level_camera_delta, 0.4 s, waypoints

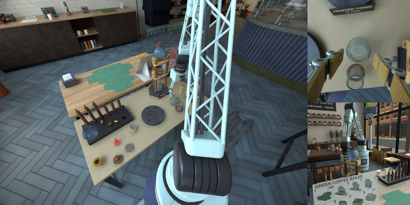R 199 713 750, 0 100 0, 93 0 38, 80. Base. Camera 1581, 0 75 66, 100 0 0

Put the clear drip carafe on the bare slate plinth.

R500536500500500500500 B500500500
